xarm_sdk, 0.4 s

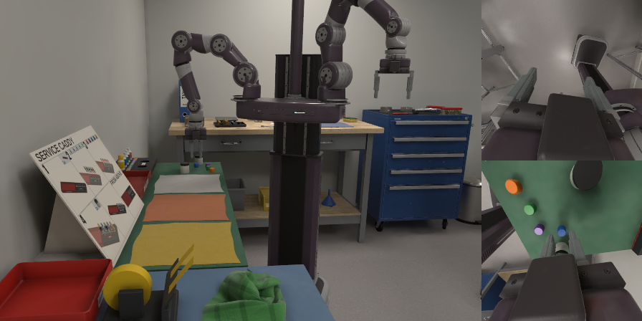R 120 -404 59, 0 0 -100, 46 -89 0, 29. L 201 403 355, 0 1 -100, -1 -100 -1, 94. Base. Camera 1664 392 431, -91 -34 -22, -35 94 1
right.set_servo_cartesian([119.7, -403.7, 58.7, -179.7, 0.1, 27.7])
right.set_gripper_position(263)
left.set_servo_cartesian([201.1, 403.1, 354.8, -179.6, 0.1, -0.5])
left.set_gripper_position(850)
base.move(0.0, 0.0, 0.0)

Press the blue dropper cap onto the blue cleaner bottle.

right.set_servo_cartesian([118.6, -403.9, 49.6, -179.7, 0.1, 27.7])
base.move(0.0, -0.1, 0.0)
